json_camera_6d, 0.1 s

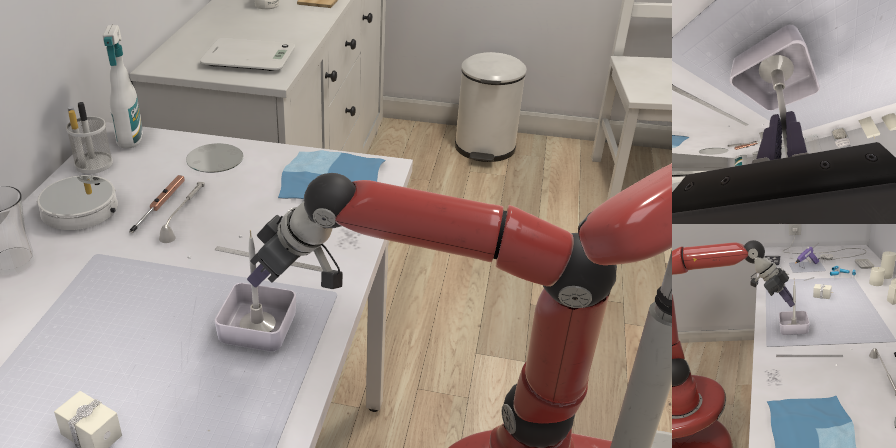R -121 81 1277, -52 51 69, -49 48 -73, 8. Camera 909, -1 -82 -57
{"arm": {"position": [-0.121, 0.081, 1.277], "rotation": [0.704, 0.710, 0.001, -0.488, 0.485, -0.726], "gripper": 0.008}}

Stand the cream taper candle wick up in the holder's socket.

{"arm": {"position": [-0.121, 0.086, 1.280], "rotation": [0.704, 0.710, 0.001, -0.488, 0.485, -0.726], "gripper": 0.000}}
